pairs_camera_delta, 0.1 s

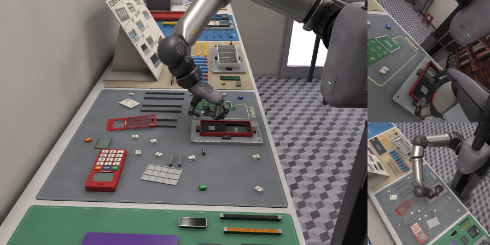R 60 -8 881, -6 83 55, 98 15 -11, 24, tips 14 14 91, 13 64 92, 5 37 62, -8 34 55. Base. Camera 473, -1 -87 -50

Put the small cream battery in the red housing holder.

position x=-45 y=-19 z=+25 rotation rx=-0.5 ry=+19.0 rz=+10.1 grip=+1 thumb thumb_x=-1 thumb_y=-1 thumb_z=-1 index index_x=+0 index_y=+0 index_z=+0 middle middle_x=+0 middle_y=+0 middle_z=+0 ring ring_x=+0 ring_y=+0 ring_z=-1
